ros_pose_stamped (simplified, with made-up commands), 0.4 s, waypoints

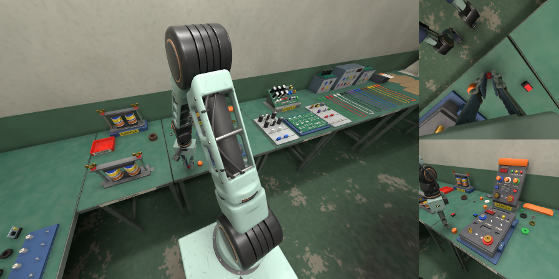R 437 49 31, -1 0 -100, 46 89 0, 15. Base. Camera -5 105 681, 64 -26 -72, -37 -93 0
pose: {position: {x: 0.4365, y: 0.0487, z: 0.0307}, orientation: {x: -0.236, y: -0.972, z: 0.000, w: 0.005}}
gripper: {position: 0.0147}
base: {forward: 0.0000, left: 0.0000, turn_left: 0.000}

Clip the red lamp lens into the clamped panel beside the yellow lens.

pose: {position: {x: 0.4374, y: 0.0483, z: 0.0417}, orientation: {x: -0.240, y: -0.971, z: 0.000, w: 0.005}}
gripper: {position: 0.0003}
